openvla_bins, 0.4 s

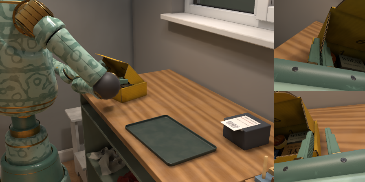R -63 -46 1514, 78 -7 62, 62 21 -76, 26. L -163 -114 1720, 76 -16 63, 65 21 -73, 2. Base. Camera 605, -3 -94 -35

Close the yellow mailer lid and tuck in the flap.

160 103 118 48 99 140 90 128 128 128 128 128 128 0 128 128 128
